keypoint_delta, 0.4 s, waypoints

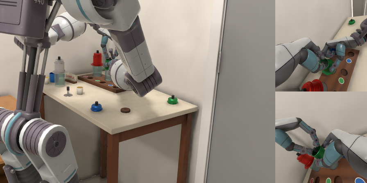R -135 467 1981, -61 25 75, 78 0 63, 30, tips 22 23 153, 22 90 155, 9 56 79. L -139 415 1986, -1 100 -1, -99 -1 -14, 16, tips 21 -40 153, 34 -76 155, 9 -76 155. Base. Camera 581, 1 30 95, 100 -4 0

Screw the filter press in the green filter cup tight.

R501503500512499509490499491t499513498i502486497m500499500 L499500500520500479484500521t500500500i500501499m500501500 B500500500
